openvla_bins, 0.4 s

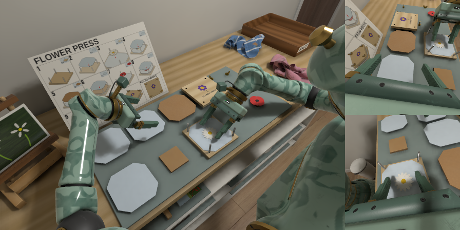R 130 46 705, -57 80 21, -59 -57 57, 65. L -94 -10 694, 59 5 81, 58 66 -47, 110. Base. Camera 595, -3 -69 -73

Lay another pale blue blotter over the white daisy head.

98 98 112 122 130 127 244 125 130 126 128 128 128 255 128 128 128
